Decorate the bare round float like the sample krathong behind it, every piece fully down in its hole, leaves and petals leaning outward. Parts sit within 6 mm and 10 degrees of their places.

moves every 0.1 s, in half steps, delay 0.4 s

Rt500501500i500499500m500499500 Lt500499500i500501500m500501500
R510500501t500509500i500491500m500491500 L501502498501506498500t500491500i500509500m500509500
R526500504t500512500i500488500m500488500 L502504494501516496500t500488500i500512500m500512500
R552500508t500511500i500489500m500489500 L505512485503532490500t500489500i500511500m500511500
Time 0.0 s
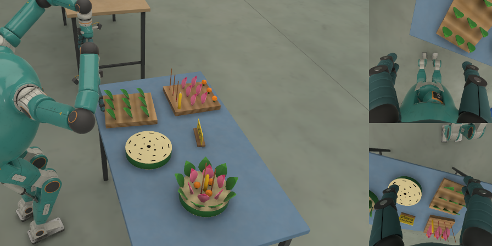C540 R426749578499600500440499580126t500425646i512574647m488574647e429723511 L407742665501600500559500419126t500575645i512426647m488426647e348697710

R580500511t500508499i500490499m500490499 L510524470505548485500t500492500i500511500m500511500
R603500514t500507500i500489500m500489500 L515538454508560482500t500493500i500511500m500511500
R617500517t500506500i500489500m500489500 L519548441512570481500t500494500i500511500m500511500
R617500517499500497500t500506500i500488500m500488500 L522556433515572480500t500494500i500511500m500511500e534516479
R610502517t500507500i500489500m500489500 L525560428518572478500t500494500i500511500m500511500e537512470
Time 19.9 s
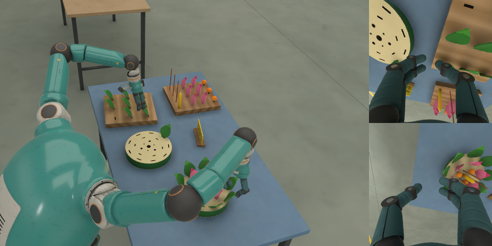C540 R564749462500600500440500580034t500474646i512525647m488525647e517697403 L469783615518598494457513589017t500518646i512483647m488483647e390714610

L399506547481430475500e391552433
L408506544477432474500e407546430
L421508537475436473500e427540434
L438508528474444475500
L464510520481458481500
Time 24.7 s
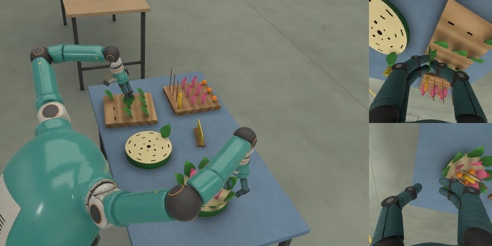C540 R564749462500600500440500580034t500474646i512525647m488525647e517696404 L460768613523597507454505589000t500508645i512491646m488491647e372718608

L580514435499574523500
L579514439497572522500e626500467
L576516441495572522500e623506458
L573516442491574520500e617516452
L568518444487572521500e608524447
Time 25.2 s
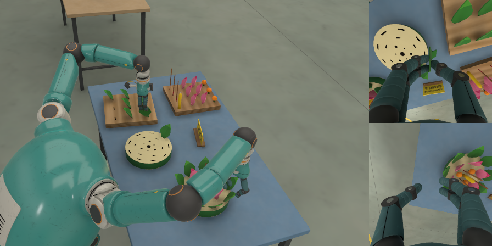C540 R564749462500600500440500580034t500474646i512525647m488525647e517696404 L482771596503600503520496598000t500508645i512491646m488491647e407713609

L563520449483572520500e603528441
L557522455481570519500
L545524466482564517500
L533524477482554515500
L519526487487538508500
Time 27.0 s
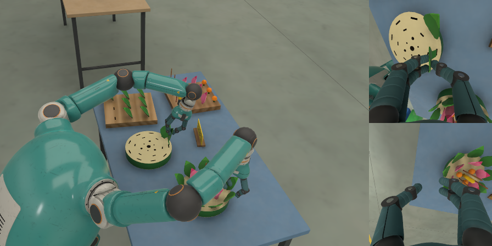C540 R564749462500600500440500580034t500474646i512525647m488525647e517696403 L513784571467594498594533508000t500508645i512491646m488491647e459726584

L500512500
L509512499
L515512501
L510508501
hold
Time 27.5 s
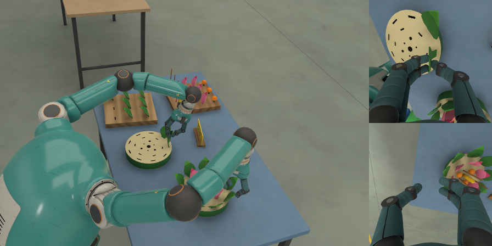C540 R564749462500600500440500580034t500474646i512525647m488525647e517696403 L513787571467594498594533509000t500508645i512491646m488491647e459728585

L502500501
hold
hold
L508504502
L514510502
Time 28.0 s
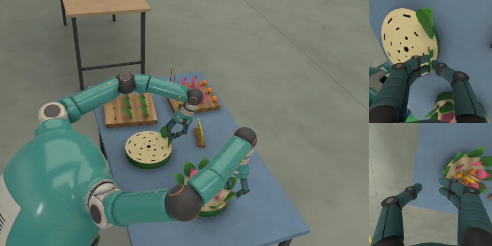C540 R564749462500600500440500580034t500474646i512525647m488525647e517696403 L514790571466594498594534508000t500508645i512491646m488491646e460729583

L514516502
L510518501
L506516502
L504512501t500492496i500506498m500506498
L502508501t500497499i500502500m500502500
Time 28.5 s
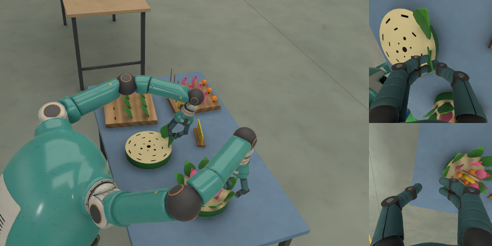C540 R564749462500600500440500580034t500474646i512525647m488525647e517696403 L516790571467594498594533508000t500509645i512491646m488492646e462730581

Lt500501500i500499500m500499500
Lt500502500i500498500m500498500
Lt500503500i500497500m500497500
L500502500t500504500i500496500m500496500
Lt500506500i500493500m500493500
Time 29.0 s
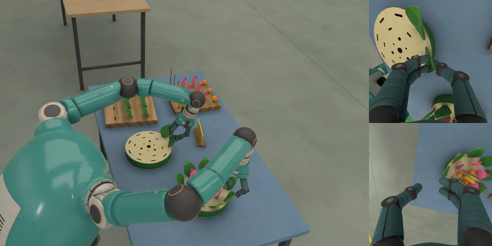C540 R563749462500600500440500580034t500474646i512525647m488525647e517696403 L517794572466594498594534508001t500509646i512491646m488491646e463733580

Lm500495500
Lt500503499i500497500m500497500
hold
L504494499i500501500
L513482500
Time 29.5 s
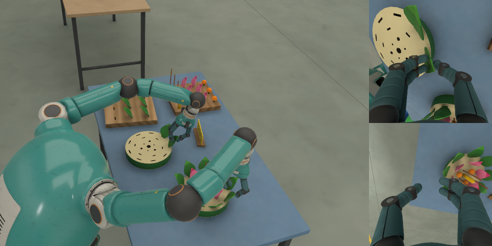C540 R564749462500600500440500580034t500474646i512525647m488525647e517696403 L518795572467594498594533508011t500514646i512486647m488486647e463733580

L518466502501500498500
L517456507502500494500
L500458519503500490500
L469470536503498484500
L445484547502498480500
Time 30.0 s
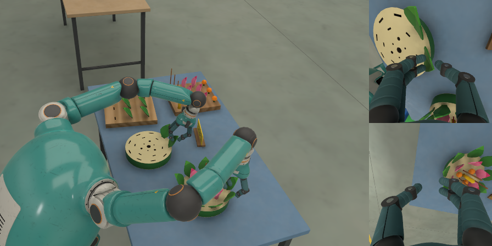C540 R564749462500600500440500580034t500474646i512525647m488525647e517696403 L518794572466594498594534508017t500517645i512483647m488483647e464732578

L424490559503498478500
L410492570504496476500
L402494575504498476500e361480585
L399496577503498478500e358486568
L399498577502498480500e358492551
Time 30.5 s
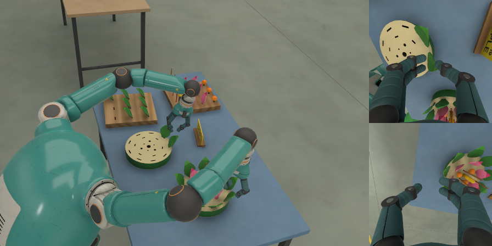C540 R564749462500600500440500580034t500474646i512525647m488525647e517696403 L517784577476597500597524510017t500517645i512484647m488483647e454725589

L399500577502498480500e356496535
L399500577502498480500
L399500577502498482500
L401500577502498482500
L401500577502498480500
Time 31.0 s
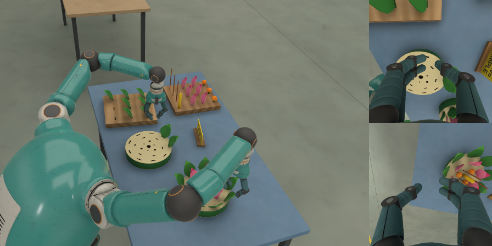C540 R564749462500600500440500580034t500474646i512525647m488525647e517697403 L489783599500600504599500513017t500517645i512484647m488483647e416721610

L402502575504498480500
L401502577504498480500
L403502578502498480500
L403502578503496478500
L401504577503496478500e418504448
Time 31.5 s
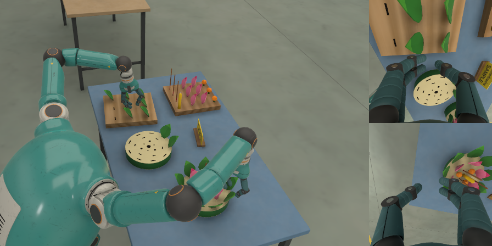C540 R564749462500600500440500580034t500474646i512525647m488525647e517697403 L462783619519598507597480514017t500517645i512484647m488483647e377722610

L401506577502498475500e431510453
L409506574502500473500e445510457
L417510568504498474500e459514466
L444512551505498478500
L471516531503500484500
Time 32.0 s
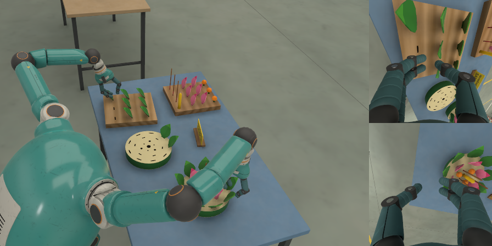C540 R564749462500600500440500580034t500474646i512525647m488525647e517696403 L438783638535593511592463515017t500517645i512484647m488483647e349722597

L491514514502500492500
hold
hold
hold
hold
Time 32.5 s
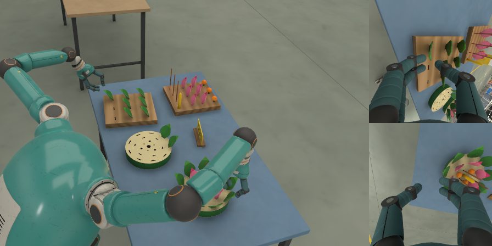C540 R564749462500600500440500580034t500474646i512525647m488525647e517697403 L417786655556582513581443515017t500517645i512484647m488483647e340725589

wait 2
L511512499
L523524501
L530536504
L530542505t500496500i500504500m500504500
L523534505i500505500m500505500
